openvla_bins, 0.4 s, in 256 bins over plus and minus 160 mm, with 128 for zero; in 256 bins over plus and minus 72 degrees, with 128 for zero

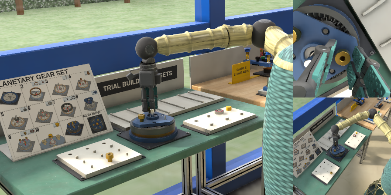R 14 33 1691, 6 96 28, 25 -28 93, 31. Camera 615, -6 -96 -28

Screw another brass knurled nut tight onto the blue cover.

128 127 128 128 124 127 29
